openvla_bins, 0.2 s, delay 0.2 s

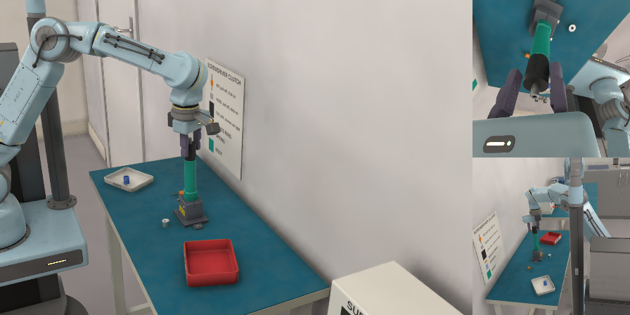R -123 -16 1173, -4 91 42, -49 35 -80, 41. Base. Camera 669, 3 -91 -41

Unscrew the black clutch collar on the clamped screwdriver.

131 129 128 130 70 100 5 128 128 128
